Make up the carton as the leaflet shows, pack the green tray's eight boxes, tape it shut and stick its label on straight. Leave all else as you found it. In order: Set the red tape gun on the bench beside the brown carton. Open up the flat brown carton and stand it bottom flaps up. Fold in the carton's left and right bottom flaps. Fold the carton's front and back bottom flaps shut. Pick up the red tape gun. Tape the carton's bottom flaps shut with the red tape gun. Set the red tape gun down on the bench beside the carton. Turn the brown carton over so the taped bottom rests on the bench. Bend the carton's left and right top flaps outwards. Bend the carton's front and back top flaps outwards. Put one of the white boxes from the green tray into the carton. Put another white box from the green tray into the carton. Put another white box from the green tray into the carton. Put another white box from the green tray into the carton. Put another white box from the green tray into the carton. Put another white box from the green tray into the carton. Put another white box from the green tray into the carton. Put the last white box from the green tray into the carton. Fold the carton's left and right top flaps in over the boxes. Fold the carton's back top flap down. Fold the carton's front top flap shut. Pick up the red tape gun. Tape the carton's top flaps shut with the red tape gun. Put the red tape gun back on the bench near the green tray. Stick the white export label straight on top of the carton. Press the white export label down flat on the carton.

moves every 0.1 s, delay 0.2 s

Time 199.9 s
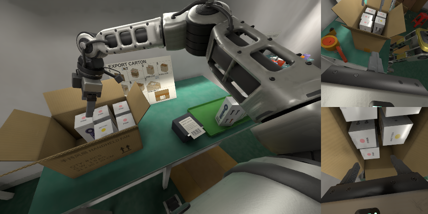C544 R431566324459589481555508417090e523509324 L369561277572558538547500412000e372534198 E474544

R550481509510488493500
R551485510510488493500
R552491512510488492500
R552496513510488492500
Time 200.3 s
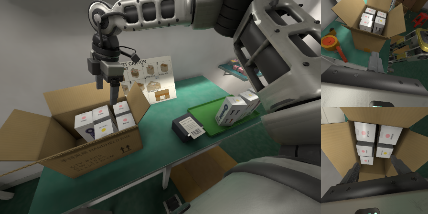C544 R452556328471595490570514430090e538499324 L369561277572558538547500412000e372534198 E474544

R552500514510488493500e537493495
R552503515509489493500
R552506515509490493500
R552508515508491494500
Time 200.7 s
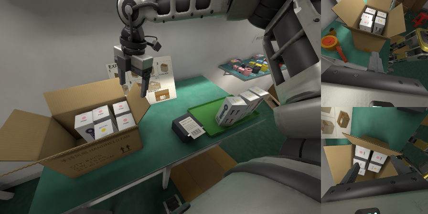C544 R476555333482598501583516446090e555495322 L369561277572558538547500412000e372535198 E474544

R551508514507492495500
R550509514507492495500
R550510514507492495500
R550511513506493495500e538514484
